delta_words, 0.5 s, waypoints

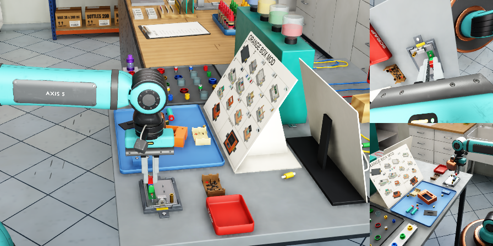R -77 678 1052, 0 100 0, -100 0 -8, 11. Camera 756, 0 45 89, 100 -1 0

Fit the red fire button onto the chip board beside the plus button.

R right 4 down 9 near 8 ccw 5 close 11
